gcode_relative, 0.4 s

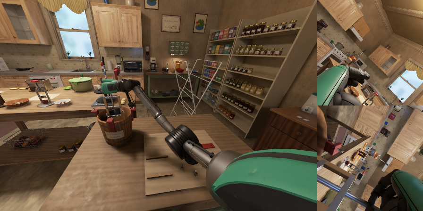R 768 -209 1168, 96 -19 -23, 18 98 -5, 0, tips 18 37 106, 19 55 107, 6 45 63, -10 43 56, -22 42 50. L 531 252 1245, 83 -55 9, -51 -82 -25, 96, tips 15 12 123, 21 -106 124, 4 -106 125, -13 -107 122, -28 -104 102. Base. Head -36 23. Camera 98 -83 1372, 72 -54 -45, -59 -81 3

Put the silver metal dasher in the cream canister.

T1 G91 G1 X-2.4 Y-6.0 Z-50.7 A1.9 B-0.9 C-0.4 S0.5
